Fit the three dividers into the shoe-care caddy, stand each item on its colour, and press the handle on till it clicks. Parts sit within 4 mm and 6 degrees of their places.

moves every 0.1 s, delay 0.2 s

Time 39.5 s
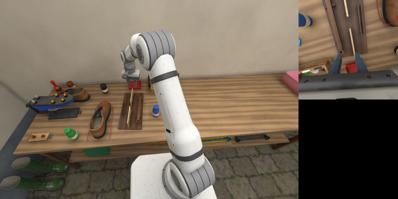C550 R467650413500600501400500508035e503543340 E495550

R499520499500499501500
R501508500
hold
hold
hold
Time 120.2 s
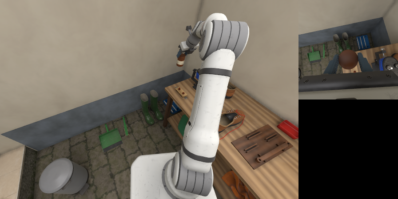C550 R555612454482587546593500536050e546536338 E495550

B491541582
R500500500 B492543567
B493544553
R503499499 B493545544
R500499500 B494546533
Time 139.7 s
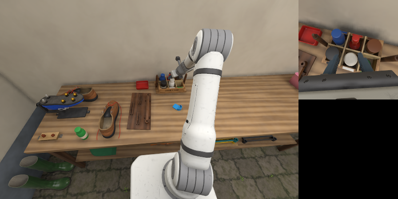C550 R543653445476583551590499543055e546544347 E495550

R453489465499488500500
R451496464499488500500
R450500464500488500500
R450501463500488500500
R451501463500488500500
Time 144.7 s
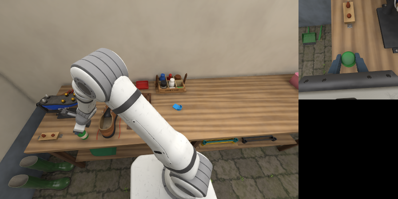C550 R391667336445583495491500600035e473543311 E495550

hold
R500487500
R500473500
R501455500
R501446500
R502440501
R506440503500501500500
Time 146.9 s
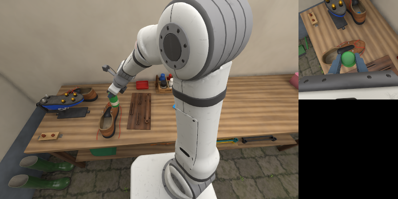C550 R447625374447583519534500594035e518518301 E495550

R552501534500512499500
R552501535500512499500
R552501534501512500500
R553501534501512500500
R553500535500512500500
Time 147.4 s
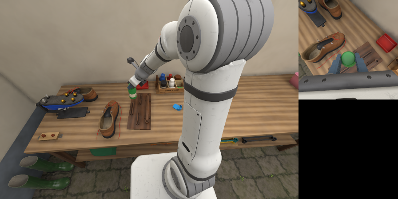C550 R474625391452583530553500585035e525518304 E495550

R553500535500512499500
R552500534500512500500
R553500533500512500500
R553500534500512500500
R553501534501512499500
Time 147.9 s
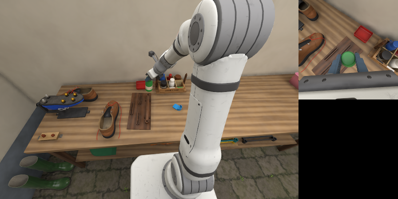C550 R497625407459583538567500574035e531520312 E495550

R552500534501512499500
R553500533500512500500
R553500534500512500500
R553500534500512500500
R553500533501512499500
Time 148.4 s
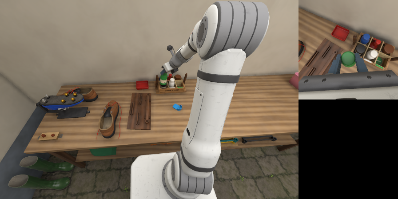C550 R526626425468583546582500557035e539524321 E495550

R553500533501512499500
R552500532501511500500
R545500528500510500500
R535500522500508500500
R520499512
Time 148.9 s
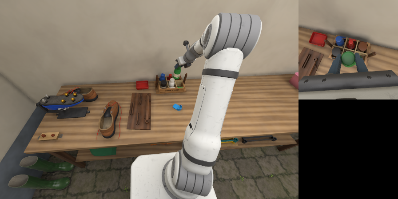C550 R553626442478583552592500540035e548532332 E495550

R507498505501502500500
R501499500
hold
hold
R500511499
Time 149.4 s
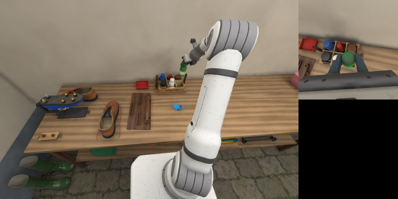C550 R562626448482582554595500532035e551535336 E495550

R499525499
R500541499
R500548500
R500553499
R500552499
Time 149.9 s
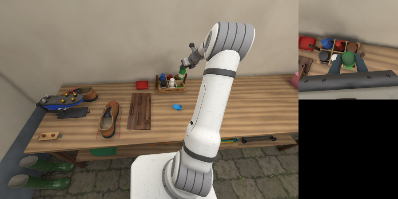C550 R562632448482582554595500533035e552538339 E495550

R500546499
R500536499
R500526499
R500517499
R500508500
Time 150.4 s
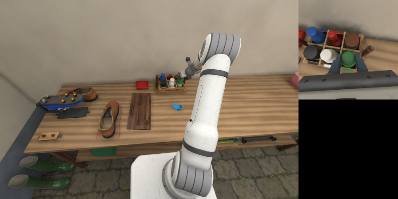C550 R562659448482582554595500533035e555548349 E495550

hold
hold
R500501499499500500510
hold
hold
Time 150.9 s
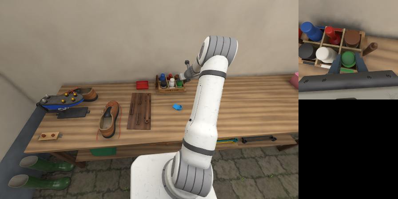C550 R562663448482582554595500533035e555550351 E495550

hold
hold
hold
R500488500
R500474500
R497458497500497499500
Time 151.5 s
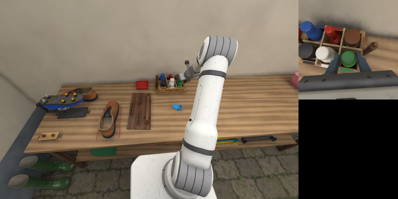C550 R562663448482583553595500533045e555551351 E495550

R493452493499493499500
R488459489498487499500
R484473485497483499500
R482488483496481498500
R481497482496480497500
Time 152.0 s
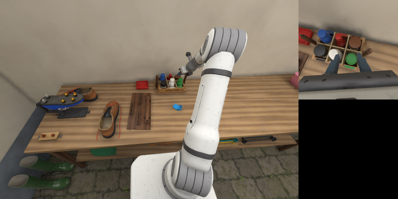C550 R561647446479583552592499538045e553541343 E495550

R481501482496480497500
R481502482496480498500
R481501482497480498500
R482501481497480497500
R482502481497480496500
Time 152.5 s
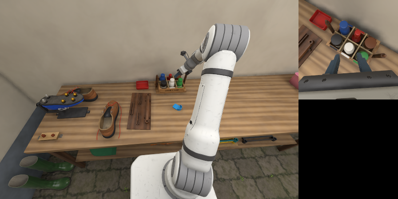C550 R551643437468588536573499569045e551539341 E495550

R483502482497480496500
R482501482498480497500
R483501482498480497500
R483501482498480496500
R483501482498480496500
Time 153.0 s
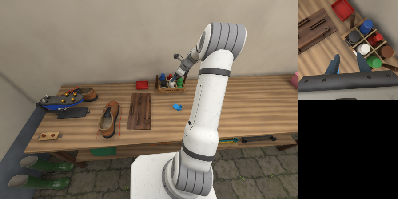C550 R542644428463591520545499589045e548538340 E495550

R483501482499480496500
R484501482499480496500
R484502482499480495500
R484501483500480495500
R484501483500480496500
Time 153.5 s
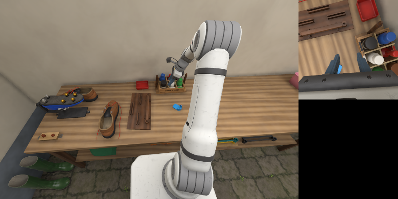C550 R534645419466594505511499599045e543536339 E495550

R484501483500480496500
R484502482500480496500
R484501483501480496500
R485500483501480496500
R485501484501480496500
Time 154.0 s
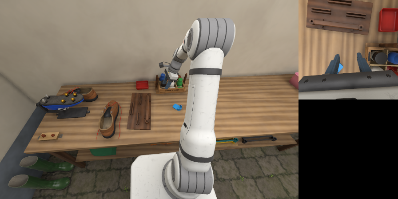C550 R526645410474596494477499597045e538534337 E495550

R484501484502480496500
R484501483502480496500
R484500483502481496500
R485501484502481497500
R485501485503480497500
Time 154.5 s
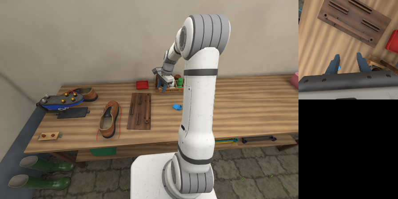C550 R518646402483598490445499583045e532532333 E495550

R484501485503480497500
R484501484503480497500
R484501485503480498500
R484501485504480498500
R484500485504480498500
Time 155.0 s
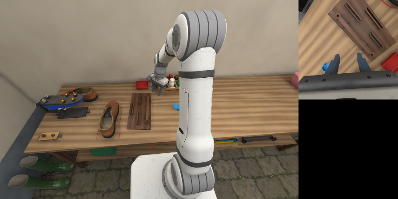C550 R510647394493599490420500560045e526529328 E495550

R484501485504480498500
R484501485503480498500
R484503485504481499500
R483506485504481499500
R485521487504482500500
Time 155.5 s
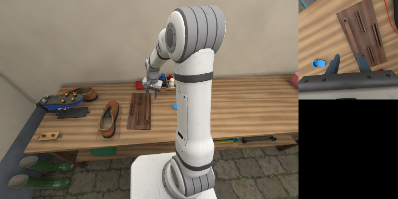C550 R502647386499600496404500529045e521526322 E495550

R487536489503485500500
R493542494501491500500
R497536497
R500521499500499500500
R500509500
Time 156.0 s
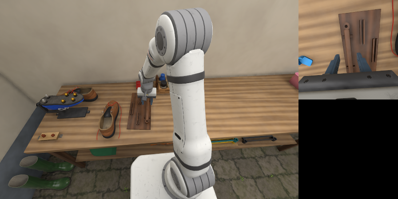C550 R495657381500600501400500503045e516528325 E495550

hold
R500499500
hold
hold
R500507506
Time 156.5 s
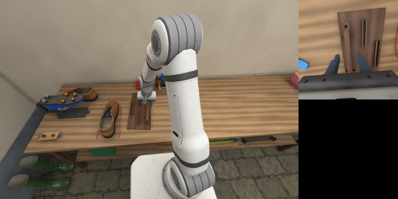C550 R495665380500600501400500501045e515531328 E495550

R501515513
R501524520
R501528523
R501531521
R501531518
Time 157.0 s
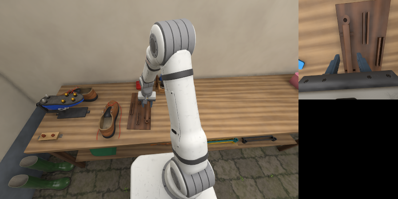C550 R495671386500600501400500501045e513535334 E495550

R500528511
R500523504
R500514500
hold
hold
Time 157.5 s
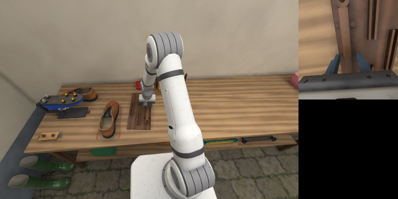C550 R495685392500600501400500501045e511546346 E495550

R500499500501500500460
R500499500501500500460
R500500500500500500460
R500500500500500500464
hold
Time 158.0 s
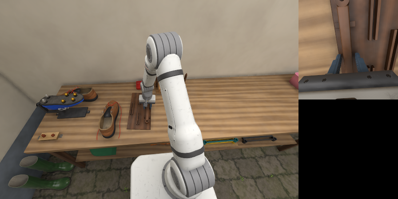C550 R495686392500600502400500501032e511546346 E495550

hold
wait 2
R500487500
R500473500
R500456499
R501447499
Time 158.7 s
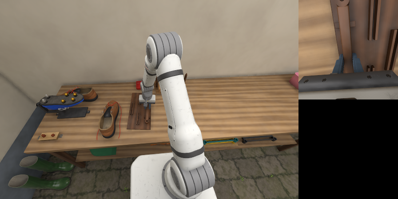C550 R495686392500600501400500501021e511546346 E495550

R501441501499501500500
R504441504499503500500
R509446512500508500500
R516455520500513500500
R521471526500518500500
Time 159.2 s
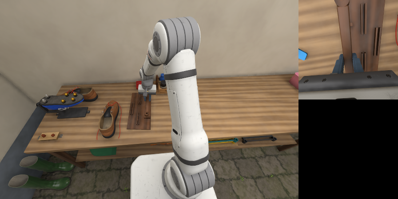C550 R496659393500600501400500503021e516532331 E495550

R524487530500520500500
R525497531500521500500
R525501531500521500500
R525501531500521500500
R525501531500521499500
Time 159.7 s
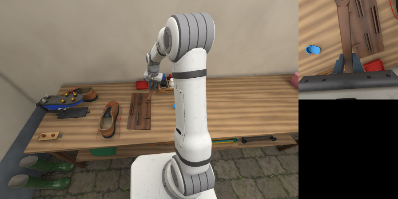C550 R506646405500600501405500531021e522531331 E495550

R525501530500521499500
R524501530500521500500
R524500531501521500500
R525500531501521500500
R525501530501520500500
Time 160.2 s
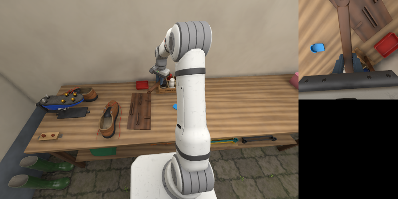C550 R518646421501600500423500564021e527538341 E495550

R525501530500520500500
R524501530500521500500
R524500531500521500500
R525500531501521500500
R525500531501521499500
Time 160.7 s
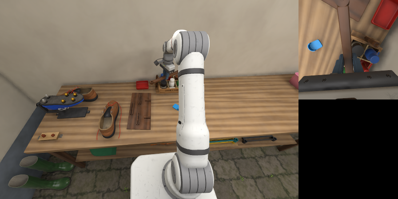C550 R531647436501600500450500587021e533548351 E495550

R524501530500520499500
R522503527500519500500
R517510520500514500500
R510516512501508500500
R504513505
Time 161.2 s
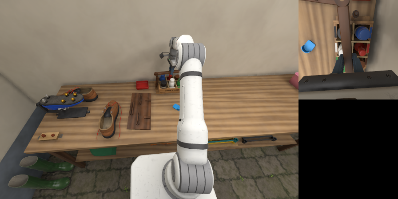C550 R542647451501600500484500599021e538562361 E495550

hold
R500500499500500500500
hold
hold
R500500500
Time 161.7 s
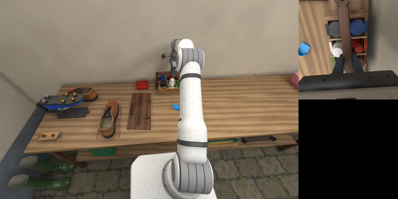C550 R545652454501600501491499600021e540567364 E495550

R499501500
R499503500
R500504500
R500504500
R500505500
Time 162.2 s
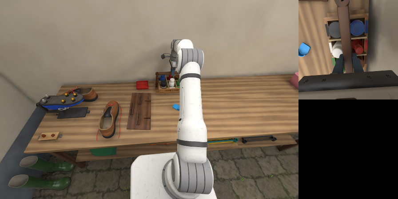C550 R545653454501600500491500600021e540567364 E495550

R500505500
R500504500
R500502500
R500501500
hold
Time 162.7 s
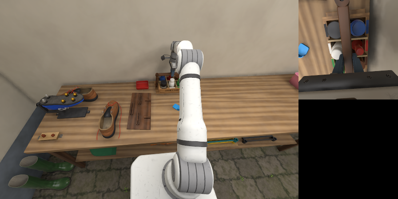C550 R545655454501600500491500600021e540568365 E495550

hold
hold
R500503500
R500507500
R500510500
R500511500
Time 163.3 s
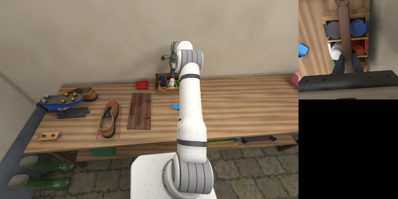C550 R545656454501600500491500600021e540569365 E495550

R500513500
R500515500
hold
hold
R500510500
